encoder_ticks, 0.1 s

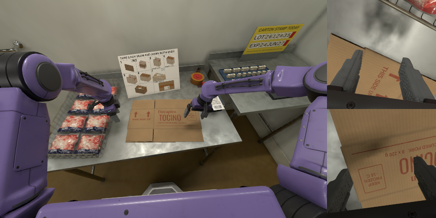R joints 121 34 29 99 -39 -49 48, 504 -209 125, -2 18 -98, 5 98 18, 94. L joints 123 0 -1 87 19 -45 -73, 541 242 113, -5 -6 -100, 98 20 -6, 57. Torso joints 827. Base. Head -4 54. Camera 124 -5 734, 58 -4 -81, -7 -100 0
3419,2432,2378,3175,1610,1489,2591,94,3445,2050,2034,3035,2263,1531,1214,57,827,0,0,2048,2003,2663

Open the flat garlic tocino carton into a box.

3279,2455,2409,3049,1592,1531,2492,94,3310,2043,2066,2928,2196,1603,1086,57,826,0,0,2048,2004,2663
